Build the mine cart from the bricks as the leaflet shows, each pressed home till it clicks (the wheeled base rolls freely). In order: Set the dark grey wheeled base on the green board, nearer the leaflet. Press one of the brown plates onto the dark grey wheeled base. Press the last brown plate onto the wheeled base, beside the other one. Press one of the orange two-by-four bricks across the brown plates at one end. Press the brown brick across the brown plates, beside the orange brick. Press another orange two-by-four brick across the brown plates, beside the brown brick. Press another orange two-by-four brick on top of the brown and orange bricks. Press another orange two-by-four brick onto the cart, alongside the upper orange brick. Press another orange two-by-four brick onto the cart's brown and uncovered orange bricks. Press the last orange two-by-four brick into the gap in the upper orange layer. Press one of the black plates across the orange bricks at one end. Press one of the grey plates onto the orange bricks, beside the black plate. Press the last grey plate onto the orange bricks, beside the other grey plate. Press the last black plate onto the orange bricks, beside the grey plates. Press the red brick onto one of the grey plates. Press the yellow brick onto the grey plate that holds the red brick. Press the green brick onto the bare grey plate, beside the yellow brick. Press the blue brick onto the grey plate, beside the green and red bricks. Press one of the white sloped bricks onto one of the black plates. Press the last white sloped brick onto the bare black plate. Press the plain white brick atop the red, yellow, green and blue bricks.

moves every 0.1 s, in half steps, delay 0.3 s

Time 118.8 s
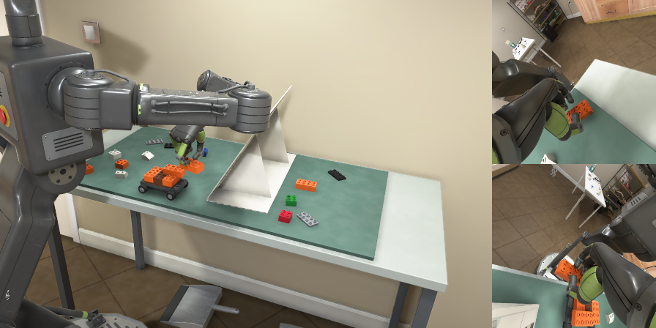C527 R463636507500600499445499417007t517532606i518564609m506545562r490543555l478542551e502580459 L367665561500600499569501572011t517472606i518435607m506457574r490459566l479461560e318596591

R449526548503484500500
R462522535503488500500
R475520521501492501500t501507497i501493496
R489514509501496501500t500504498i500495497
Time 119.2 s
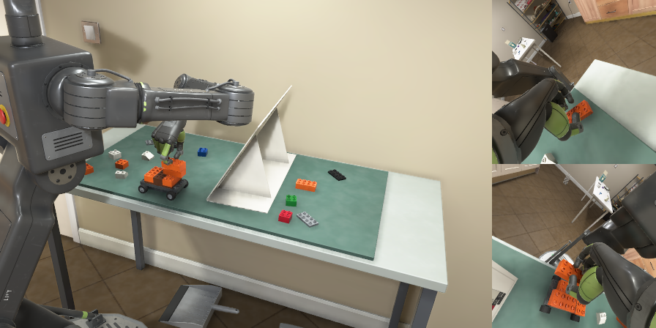C527 R448644522499600499458499409007t517532606i518564609m506545562r490543555l478542551e494585481 L367665561500600499569500572011t517472606i518435607m506457574r490459566l479461560e318596591

R496506502t500503499i500496498m500500501r500500501l501499501
Rm500499502r500499502
Rt501504498i501496498
R500498497l500500501
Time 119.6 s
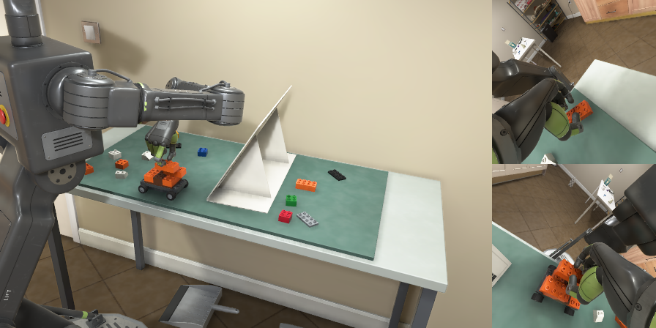C527 R443648526499600499463499407007t517532606i518563608m506545563r490543556l478542551e488588489 L367664561500600499569500572011t517472606i518435607m506457574r490459566l479461560e318596591

hold
hold
R501500496
R504500493i501495498
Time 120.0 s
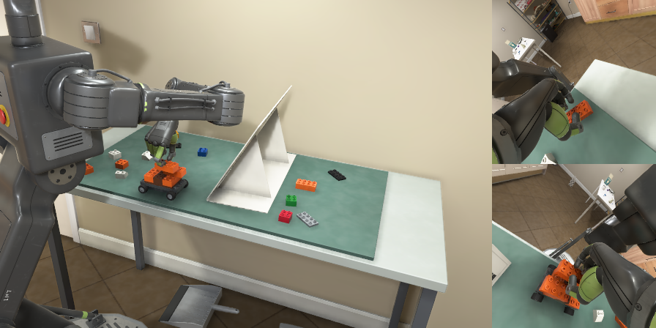C527 R443648526499600500463499407007t517532606i518563608m506544564r490542558l478541552e488589489 L367664561500600499569500572011t517472606i518435607m506457574r490459566l479461560e318596591

Rr500500499
Rm500500499l500500499
Rt500505498r500501499
Rm500501499r500501499
Ri501494497
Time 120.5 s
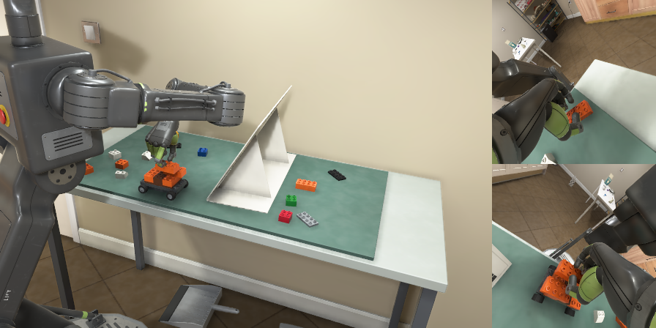C527 R444648526499600500463499407007t517532606i518563608m506544564r490542557l478541552e489589488 L367664561500600499569500572011t517472606i518435607m506457574r490459566l479461560e318596591

hold
Rt501506498
hold
hold
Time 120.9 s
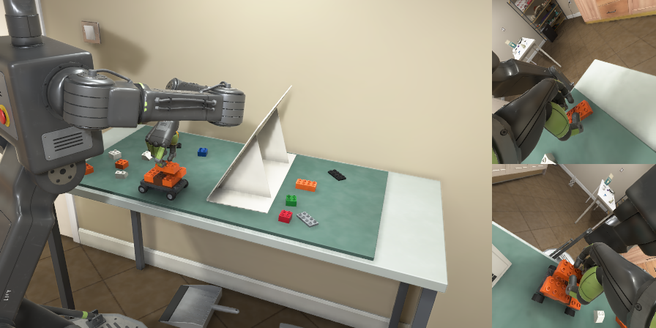C527 R444648526499600500463499407007t517532606i518563608m506545563r490543556l478541551e489589488 L367664561500600499569501572011t517472606i518435607m506457574r490459566l479461560e318596591

Rt501506497
hold
Ri501493497 L501498496
Rt501507497 L503498494
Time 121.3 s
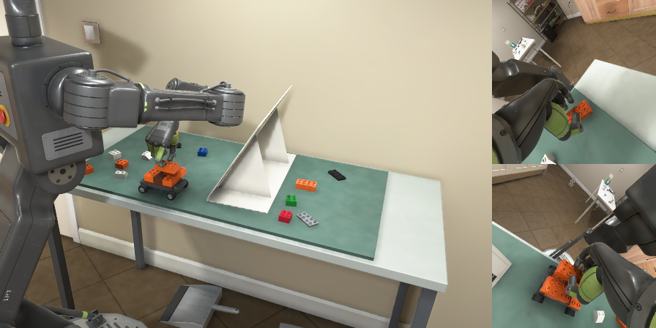C527 R444648526499600500463499407007t517532607i518563608m506545563r490543556l478541551e489589488 L367664561500600499569500572011t517472606i518435607m506457574r490459566l479461560e318596591

hold
Ri501493496
hold
hold
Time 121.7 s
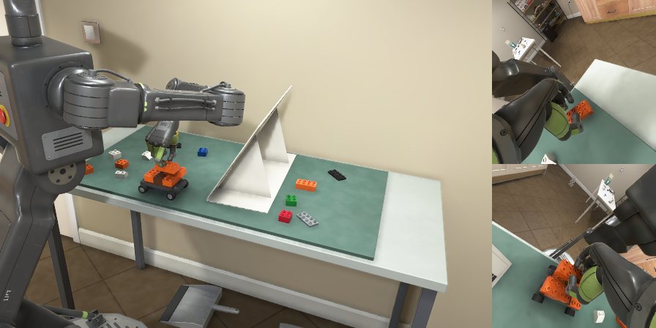C527 R444648526499600500463499407007t517532606i518563608m506545563r490543556l478541551e489589488 L367665560500600499569500572011t517472606i518435607m506457574r490459566l479461560e319597591

hold
Rt501508497i502492496
hold
hold
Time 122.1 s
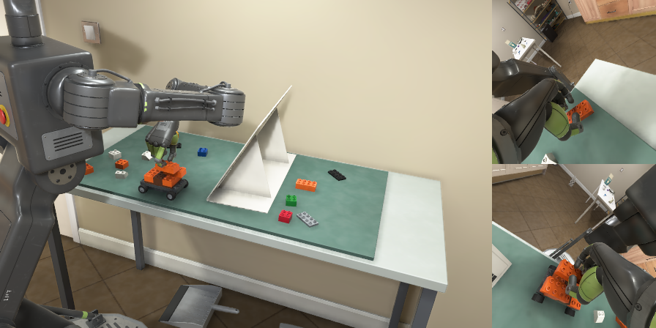C527 R444648526499600500463499407007t517532607i518563608m506545563r490543556l478541551e489589488 L367665560500600499569500572011t517472606i518435607m506457574r490459566l479461560e319597591

R503502497500496497500t501508496i501492496 L505506494500496500500
R503506497500494497500 L508516491500492500500
R503514497500492500500 L505520491501494501500
R503520497500492500500 L504520493503496500500
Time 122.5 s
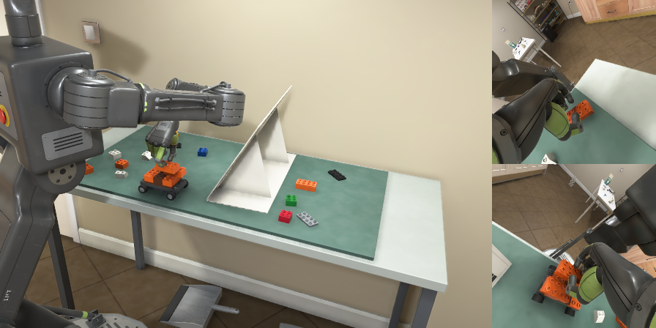C527 R444648526500600499464499407007t518532607i518563608m506545563r490543556l478541551e488589489 L368665560500600499568501573011t517472606i518435607m506457574r490459566l479461560e319597591

R503520497 L503516494
R501518499e497502503 L500510497
R500512500
R500506500
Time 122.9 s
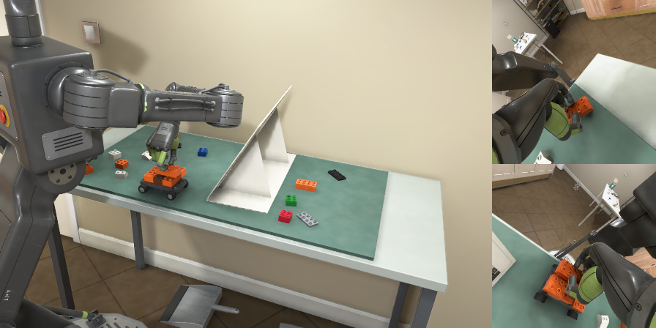C527 R445652526500600499468499405007t518532607i518563608m506545563r490543556l478541551e487591489 L369670559500600500566500575011t517472606i518435607m506457574r490459566l479461560e320599590

R500506497 Li500500501
R500506497
R500504497
hold
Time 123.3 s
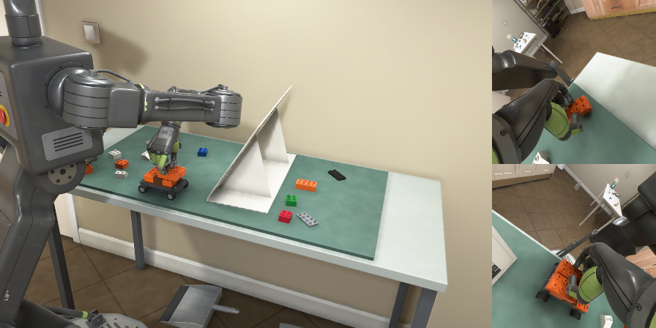C527 R445655526500600499468499405007t518532607i518563608m506545563r490543556l478541551e487591490 L369670559500600500566500575011t517472606i518435607m506457574r490459566l479461560e320600590

Li499499500
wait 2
Rt500504498i501496498 Lt500499500i500501500
R500500497t500500501i500499500 Lt500496499i500503499m500500499r500500499l500500499
R500494497t500498500i500502500 Lt500493498i501506498m500500497r500500497l500500497
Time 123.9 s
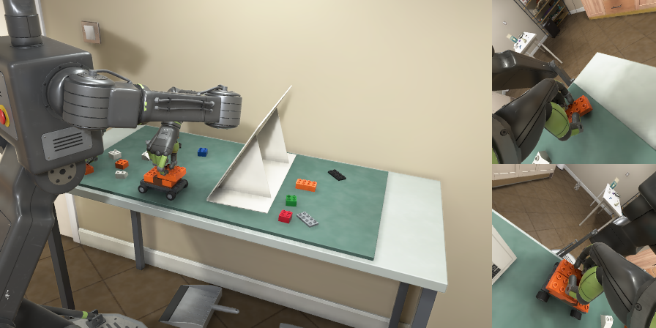C527 R445655526500600499468499405008t518531606i518563608m506545563r490543556l478541551e487591490 L369670559500600500566500575011t517472606i517435607m506457574r490459566l479461560e320600590

R500488497t500497500 Lt500492497i501507497l501500497
R501488499i500502500 Lt501495498i501505498m500500497r500500497
Rm500499504r500500503l501499503 L500498497t501495498m500500497r500500497l501499497
Rm500498507r500498506 Lt501495498i501506498m500500497
Ri500501500m500498508r500499504l501498504 Lt500494498m500500497r500500497
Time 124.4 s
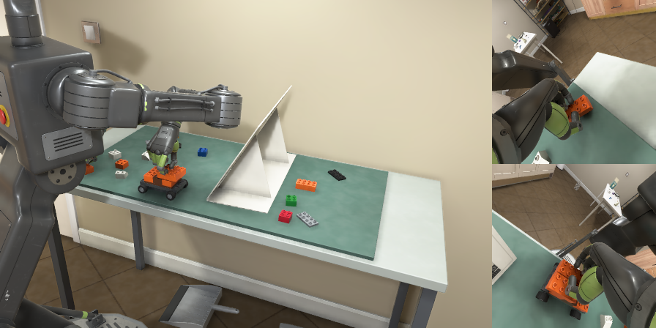C527 R445654526500600499468500405010t518529606i518564608m506545563r490543556l478541551e487590490 L369670559500600500566500575007t517469606i518437607m507457571r490460563l479461557e320600590

R498498496t500505500i501495500m500500508r500498507l501499506 Li501507498m500500497r500499497l500500498
R490498499
R482498499i500495500 Lt500493497i501507497m500500497r500499497l500500498
R486500500i500495500 Lt501492497i502508497l500499498
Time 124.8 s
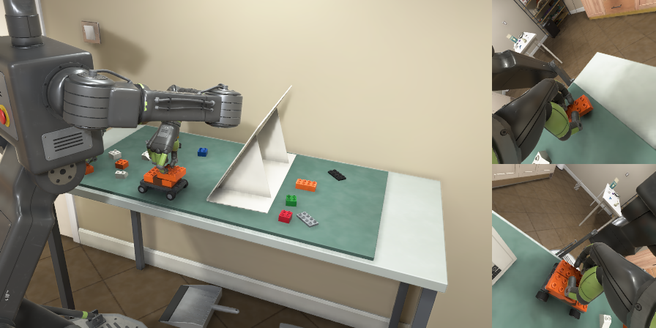C527 R445653526500600499468500405011t518528606i518565608m506543570r490542561l478540554e487590490 L369670559500600500566500575007t518469606i518437607m507457568r490460560l479460554e320600590

R496504499t500501500i500495500 Lm500499498
R500512497t500502500i501495500 Lr499499499
R500516497t500503500i501495500
R500522497i500496501 Lt500492496i501508496m500499499r500499499l500499499
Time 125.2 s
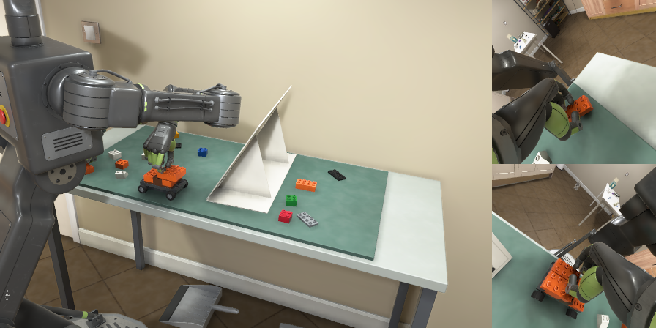C527 R442653527500600499468499405003t518533606i518559608m506544574r490540566l479539559e486591491 L369670559500600500566500575007t518469606i518437608m507457565r490459557l479460552e320600590

R500528497t500502501
R503530497t500502501i500499502
R504534498
Rt500501503
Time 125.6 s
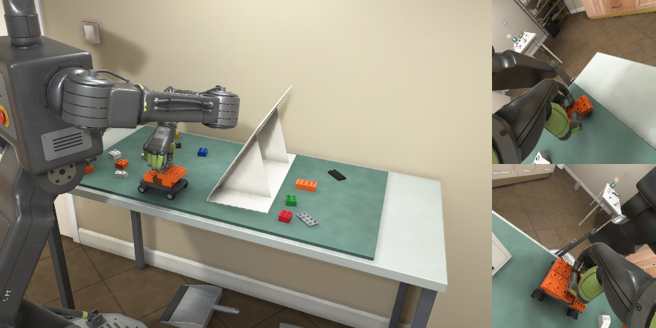C527 R442655526500600499468499405000t518537605i520551605m506544575r490540566l479539559e485592491 L369670559500600500566500575008t518469607i518437608m507455563r490458556l478459551e320600590

R504530498
R504520498
R504510498
R504506498t500499502i499502503m500500499
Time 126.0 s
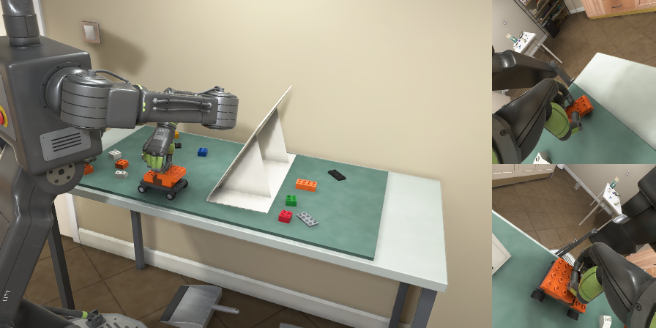C527 R442656526501600499468500405000t518539603i520551603m506544575r490540566l479539559e485592491 L369670559500600501566500575008t518469606i518437608m507455563r490457556l478458550e320600590

R501502499t500502500i500499501m500500497r500500498l500500498
R501502499t501505498i501496499r500500497
Rt501506497i501495498m500500497l501500497
Rm500500497r500500497
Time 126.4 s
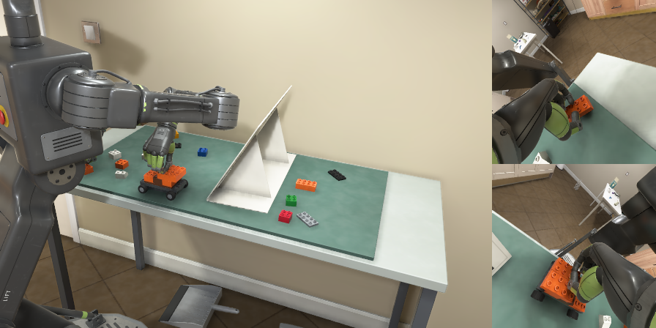C527 R442655527501600499468499405000t518539605i520551605m507544574r490540566l479539559e486592491 L369670559500600500566500575008t518469606i518437608m507455563r490457556l478458550e320600590

Rm500500497r500500497l501501498
Rm500500497l500500498
R501500499r500500498l500500498 L501498499
R503490497t500502499i499499500m500499500r500501500l501500500 L501486499
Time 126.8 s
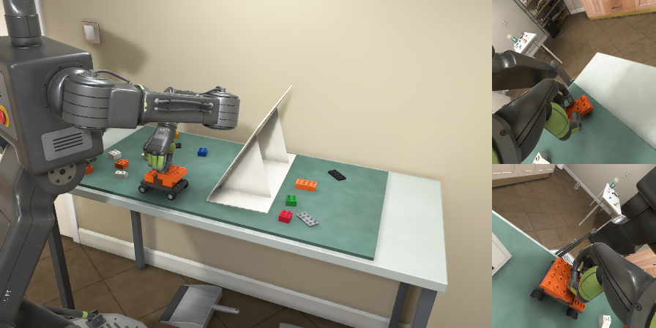C527 R442655527500600499468499405000t518540605i521551606m507544570r490540562l479539556e486592491 L369670559500600500566500575008t518469606i518437608m507455563r490457556l478458550e320600590

R508478494501504499500t500494501i499507501m500499504r500500502l500500502e511484491 L507472496500498500500
R525468485501510499500t500489501i498514502m500500506r500500504l500498503e522474479 L521458487500490500500
R543462474500518500500i498514501r500501504l500499503 L540450477500482500500
R562462462501526501500t500493501i498509501r500500502 L565450468500474500500
